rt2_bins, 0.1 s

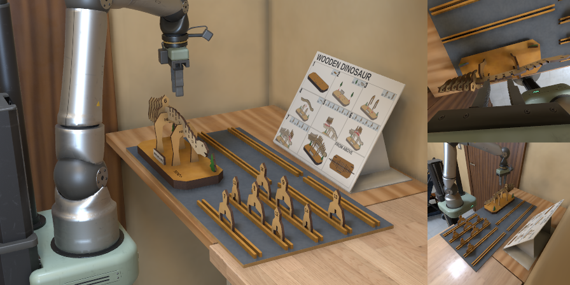R 387 282 227, 0 1 -100, -17 -99 -1, 34. Base. Camera -283 -1441 750, 38 86 -34, 91 -42 -3

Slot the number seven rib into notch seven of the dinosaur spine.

0 129 110 125 128 128 115 176 128 128 128
